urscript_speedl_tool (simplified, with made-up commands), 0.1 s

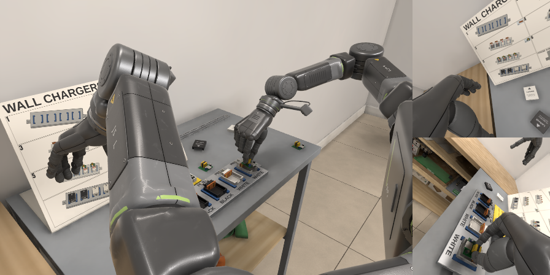R 134 471 748, -13 99 -3, -70 -11 -71, 3, tips 15 33 125, 16 57 126, 6 44 65, -10 42 58, -21 41 52. L -174 316 424, 0 100 0, 91 0 -42, 96, tips 15 12 123, 21 -106 124, 4 -106 125, -13 -107 122, -28 -104 102. Base. Camera 525, 1 48 88, 100 -3 0

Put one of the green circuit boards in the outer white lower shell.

right: speedl(in_tool([0.001, 0.001, 0.017, 0.00, 0.00, 0.00]), a=5)
right: rq_move(255)
right: set_thumb([0.000, 0.000, 0.000])
right: set_index([0.000, 0.000, 0.000])
right: set_middle([0.000, 0.000, 0.000])
right: set_ring([0.000, 0.000, 0.000])
right: set_little([0.000, 0.000, 0.000])
left: speedl(in_tool([0.000, 0.000, 0.000, 0.00, 0.00, 0.00]), a=5)
left: rq_move(0)
left: set_thumb([0.000, 0.000, 0.000])
left: set_index([0.000, 0.000, 0.000])
left: set_middle([0.000, 0.000, 0.000])
left: set_ring([0.000, 0.000, 0.000])
left: set_little([0.000, 0.000, 0.000])
set_base([0.000, 0.000, 0.00])
